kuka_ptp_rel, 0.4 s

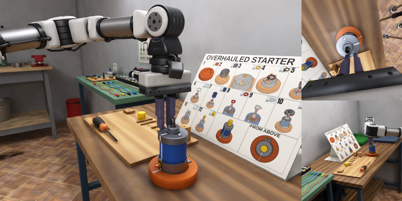R joints -17 99 88 108 81 89 26, 619 -292 122, 0 0 -100, -89 45 0, 13. Torso joints 608. Camera 241 -568 298, 74 63 -25, 64 -77 -2

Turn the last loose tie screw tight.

PTP_REL {A1 -0.09, A2 1.58, A3 0.85, A4 0.75, A5 -1.23, A6 -1.38, A7 -38.56}
GRIP(0.0)
